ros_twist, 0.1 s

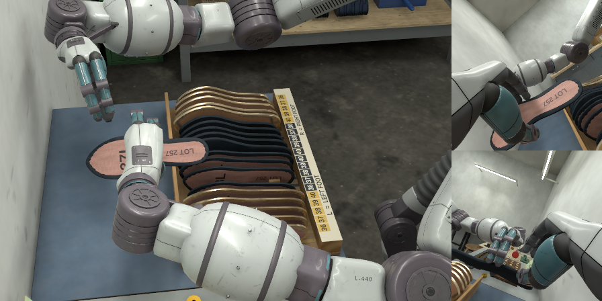R 814 57 237, -26 68 -69, -1 71 71, 36, tips 21 30 153, 30 86 155, 6 86 155. L 742 119 177, 5 -72 -69, 2 70 -72, 59, tips 21 -16 153, 30 -93 155, 7 -97 155. Base. Camera 712 1062 993, -10 -75 -66, -99 12 1

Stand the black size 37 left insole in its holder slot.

right_twist: {linear: {x: -0.009, y: 0.030, z: -0.050}, angular: {x: 0.01, y: 0.09, z: -0.04}}
right_gripper: {position: 0.034}
right_thumb: {thumb_x: 0.000, thumb_y: 0.020, thumb_z: 0.000}
right_index: {index_x: -0.008, index_y: -0.021, index_z: -0.005}
right_middle: {middle_x: 0.000, middle_y: -0.013, middle_z: 0.005}
left_twist: {linear: {x: 0.000, y: 0.000, z: 0.000}, angular: {x: 0.00, y: 0.00, z: 0.00}}
left_gripper: {position: 0.044}
left_thumb: {thumb_x: 0.000, thumb_y: 0.000, thumb_z: 0.000}
left_index: {index_x: 0.000, index_y: 0.000, index_z: 0.000}
left_middle: {middle_x: 0.000, middle_y: 0.000, middle_z: 0.000}
cmd_vel: {linear: {x: 0.000, y: 0.000}, angular: {z: 0.00}}
